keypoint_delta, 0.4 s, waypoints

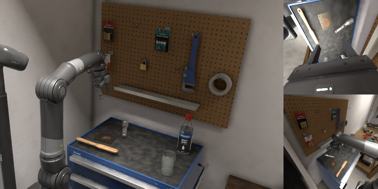R -165 569 1447, 20 97 10, 34 -16 93, 72. Camera 871, 3 36 93, 100 -8 0

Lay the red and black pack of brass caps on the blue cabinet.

R454474504550499560578437520
